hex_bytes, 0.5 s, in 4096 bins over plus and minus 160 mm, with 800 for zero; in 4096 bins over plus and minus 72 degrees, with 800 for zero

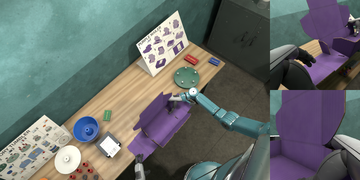R 63 1239 471, -58 58 -58, -81 -44 37, 68, tips 24 7 124, 21 92 126, 4 89 126. L -80 1228 123, 25 84 47, 40 35 -85, 90, tips 15 6 125, 21 -99 125, 4 -99 125. Base. Camera 2067, -10 89 45, 99 11 0

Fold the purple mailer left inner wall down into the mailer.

8008008008008008004108008008008008008008008008006BC91D6FD8F78EA66811B800800800800800800800800800800800800
